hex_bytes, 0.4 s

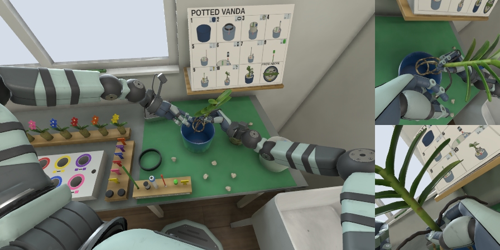R 58 450 400, -100 0 0, 0 -4 100, 0, tips 11 33 105, 17 39 104, 5 38 53, -9 37 47. L 2 401 329, 77 23 -60, -25 -75 -61, 4, tips 10 -32 106, 24 -47 103, 3 -49 103, -8 -34 54. Base. Head 15 51. Camera 1445, 0 78 62, 100 0 0

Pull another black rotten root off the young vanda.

7FD806809800800800FFF80080080080080080080080080080080080086B6417578BD80B854CD881E8017F07DE7FD80680C80A80B800800800800800800800800
